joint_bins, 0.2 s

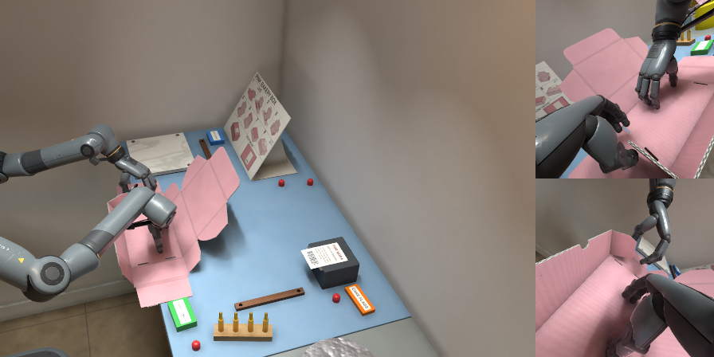R joints 43 25 -46 79 73 -65 -46, 581 4 878, 2 0 -100, 5 100 0, 78, tips 15 -1 124, 28 94 125, 6 93 124, -17 96 121. L joints 7 22 -13 113 33 -73 7, 547 166 921, -4 -20 -98, -93 35 -4, 41, tips 17 -19 123, 26 -76 125, 6 -75 124, -15 -75 121. Torso joints 729. Base. Camera 467 -1267 2059, 27 75 -60, 95 -31 4

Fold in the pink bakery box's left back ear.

128 128 128 127 128 128 128 216 128 128 128 128 128 128 128 128 128 128 128 128 135 132 140 112 137 132 124 84 128 126 128 128 130 128 128 130 128 128 130 128 128 128 128 128
